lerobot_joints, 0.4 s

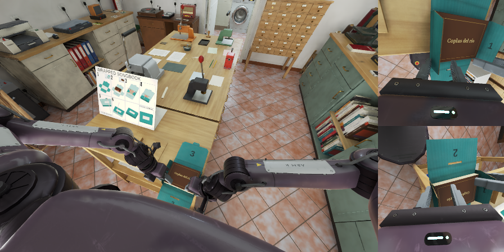R joints 76 22 -115 120 -43 -26 -4, 261 61 42, 0 41 -91, 2 91 41, 43. L joints 76 81 -118 131 -41 -9 -53, 264 192 41, -1 -41 -91, -1 -91 41, 44. Torso joints 826. Base. Head 20 52. Camera 125 27 670, 58 21 -78, 34 -94 0
{"right_j1.pos": 76.2, "right_j2.pos": 21.5, "right_j3.pos": -114.7, "right_j4.pos": 120.0, "right_j5.pos": -42.8, "right_j6.pos": -26.4, "right_j7.pos": -4.5, "right_grip.pos": 40, "left_j1.pos": 75.8, "left_j2.pos": 80.8, "left_j3.pos": -117.9, "left_j4.pos": 131.2, "left_j5.pos": -41.3, "left_j6.pos": -8.9, "left_j7.pos": -53.3, "left_grip.pos": 40, "t1.pos": 825.6, "forward.pos": 0.0, "left.pos": 0.0, "turn_left.pos": 0.0, "pan.pos": 20.1, "tilt.pos": 51.5}

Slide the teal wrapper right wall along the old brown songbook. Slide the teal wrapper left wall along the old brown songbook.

{"right_j1.pos": 75.8, "right_j2.pos": 20.3, "right_j3.pos": -114.4, "right_j4.pos": 116.2, "right_j5.pos": -42.6, "right_j6.pos": -24.5, "right_j7.pos": -5.9, "right_grip.pos": 40, "left_j1.pos": 74.7, "left_j2.pos": 76.8, "left_j3.pos": -116.4, "left_j4.pos": 128.4, "left_j5.pos": -41.0, "left_j6.pos": -9.0, "left_j7.pos": -51.6, "left_grip.pos": 40, "t1.pos": 825.4, "forward.pos": 0.0, "left.pos": 0.0, "turn_left.pos": 0.0, "pan.pos": 20.0, "tilt.pos": 51.5}
